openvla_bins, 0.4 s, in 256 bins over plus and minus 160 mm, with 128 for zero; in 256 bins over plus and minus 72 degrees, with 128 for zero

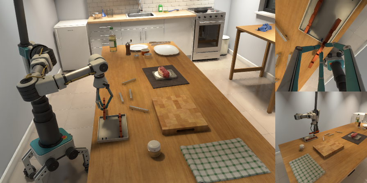R -202 94 1336, 6 88 48, -99 12 -9, 21, tips 0 -8 200, 18 11 198, -19 11 198. Base. Camera 783, -4 -88 -47

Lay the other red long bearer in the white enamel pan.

136 171 76 129 131 128 10 128 128 128 128 128 128 128 128 128 128 128 128
